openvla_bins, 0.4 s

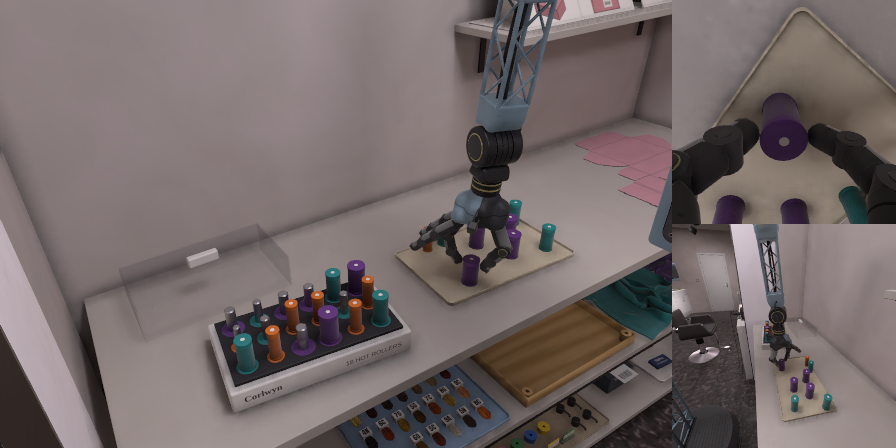R 304 78 1157, -1 84 55, -88 -27 39, 39, tips 0 -33 176, 30 125 157, 0 30 178, -30 125 157. Camera 750, -5 -85 -52

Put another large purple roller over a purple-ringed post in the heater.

128 126 126 128 128 128 35 128 129 128 128 127 129 128 124 127 128 128 128
